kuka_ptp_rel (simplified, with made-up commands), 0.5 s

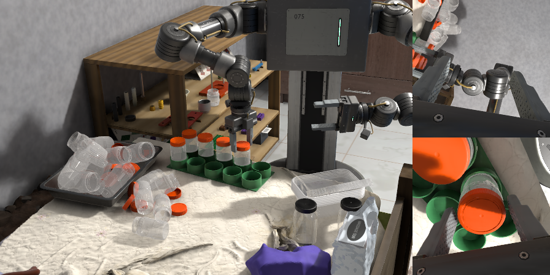R joints 92 35 -119 132 -67 -16 131, 366 -241 102, -1 1 -100, -78 63 1, 64. L joints 65 44 -102 119 16 4 162, 465 12 267, 24 -97 0, 21 5 98, 76. Torso joints 497. Base. Camera 1963 1 923, -88 -20 -44, -20 98 -5

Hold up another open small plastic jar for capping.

R: PTP_REL {A1 4.42, A2 2.33, A3 1.46, A4 0.92, A5 -1.68, A6 4.08, A7 0.53}
R: GRIP(61.3)
